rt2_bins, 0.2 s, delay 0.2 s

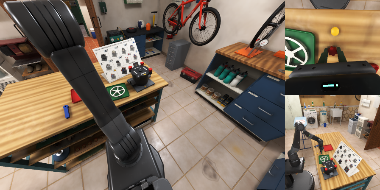R 463 112 23, 0 0 -100, -26 97 0, 30. Base. Camera -95 -28 586, 62 -24 -74, -36 -93 0

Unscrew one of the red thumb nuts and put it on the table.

0 128 127 127 128 128 128 153 128 128 128
